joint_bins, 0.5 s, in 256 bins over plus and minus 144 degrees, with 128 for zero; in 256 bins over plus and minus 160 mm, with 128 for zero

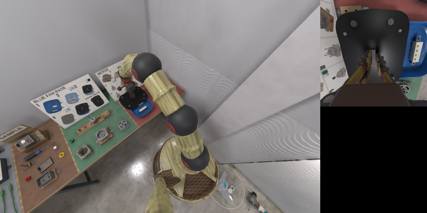R joints -19 36 20 78 0 46 87, 665 225 895, 0 0 -100, -92 -38 0, 13. Torso joints 230. Camera 43 173 1704, 47 -16 -87, -32 -95 0

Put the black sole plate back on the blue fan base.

128 127 128 128 128 129 128 0 128
